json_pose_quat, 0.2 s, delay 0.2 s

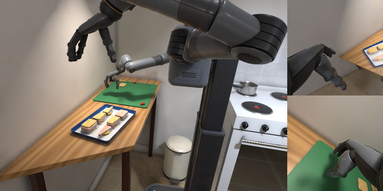R 526 -342 91, -1 1 -100, 99 -13 -1, 60, tips 17 8 124, 27 85 125, 6 85 124, -13 40 67. L 360 365 465, -1 0 -100, -100 0 1, 96, tips 17 13 122, 29 -106 123, 6 -107 125, -18 -107 121. Base. Camera 127 940 603, 12 -91 -40, -99 -15 5
{"right": {"position": [0.526, -0.342, 0.091], "rotation": [0.007, -0.753, -0.658, 0.002], "gripper": 0.060, "thumb": [0.017, 0.008, 0.124], "index": [0.027, 0.085, 0.125], "middle": [0.006, 0.085, 0.124], "ring": [-0.013, 0.040, 0.067]}, "left": {"position": [0.360, 0.365, 0.465], "rotation": [0.002, 0.707, -0.707, -0.003], "gripper": 0.096, "thumb": [0.017, 0.013, 0.122], "index": [0.029, -0.106, 0.123], "middle": [0.006, -0.107, 0.125], "ring": [-0.018, -0.107, 0.121]}, "base": [0.000, 0.000, 0.000]}

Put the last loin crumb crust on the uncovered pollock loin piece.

{"right": {"position": [0.525, -0.467, 0.090], "rotation": [0.005, -0.748, -0.664, 0.001]}, "left": {"position": [0.361, 0.365, 0.465], "rotation": [0.001, 0.707, -0.707, -0.004]}}
